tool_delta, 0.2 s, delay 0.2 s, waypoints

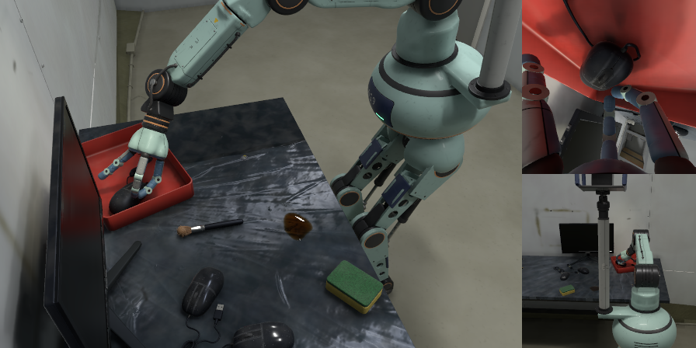R -310 747 769, -31 72 -62, 90 1 -44, 67, tips 0 -102 137, 8 8 147, -10 7 146. Camera 1544, -1 67 74, 100 2 0

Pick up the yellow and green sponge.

R448508439499500500499t500501500i502498500m500500500
